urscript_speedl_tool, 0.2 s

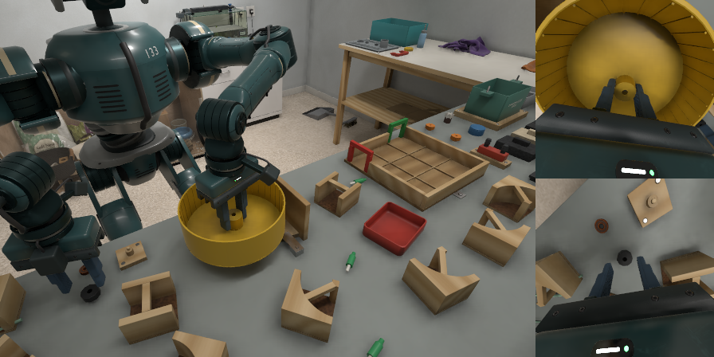R -320 429 301, 0 100 0, 97 0 23, 42. L -75 407 426, 0 100 0, -67 0 -74, 32. Base. Camera 477, -1 59 81, 100 2 0

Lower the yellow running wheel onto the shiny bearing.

speedl(in_tool([0.000, 0.000, 0.000, 0.00, 0.00, 0.00]), a=5) # right
rq_move(157) # right
speedl(in_tool([0.001, 0.000, 0.025, 0.00, 0.00, 0.00]), a=5) # left
rq_move(208) # left
set_base([0.000, 0.000, 0.00])
